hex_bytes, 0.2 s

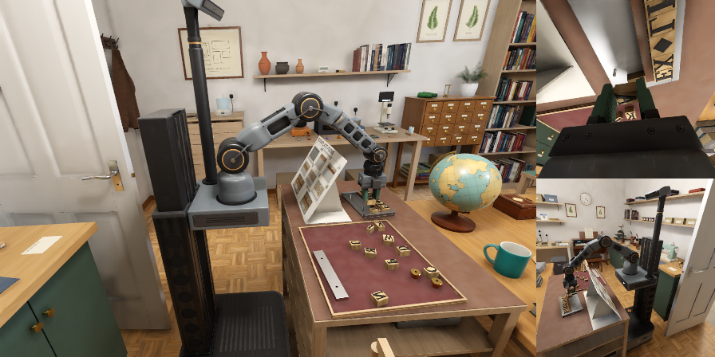R 409 492 968, 0 100 -1, 100 0 4, 33. Base. Camera 574, -1 38 93, 100 3 0

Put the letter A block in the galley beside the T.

8DB8568848038066D0B61800800800
